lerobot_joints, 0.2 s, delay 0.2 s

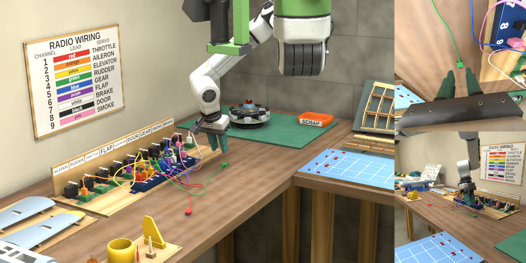R joints 56 102 -128 105 -104 64 -43, 726 -180 80, 3 -34 -94, 100 10 0, 28. Torso joints 510. Base. Camera -406 1360 756, 59 -74 -31, -79 -61 -3
{"j1.pos": 56.0, "j2.pos": 101.9, "j3.pos": -128.4, "j4.pos": 104.8, "j5.pos": -104.2, "j6.pos": 63.9, "j7.pos": -42.5, "grip.pos": 30, "t1.pos": 509.9, "forward.pos": 0.0, "left.pos": 0.0, "turn_left.pos": 0.0}

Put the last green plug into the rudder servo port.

{"j1.pos": 52.4, "j2.pos": 97.0, "j3.pos": -129.6, "j4.pos": 103.3, "j5.pos": -113.7, "j6.pos": 72.2, "j7.pos": -35.7, "grip.pos": 30, "t1.pos": 506.9, "forward.pos": 0.0, "left.pos": 0.0, "turn_left.pos": 0.0}
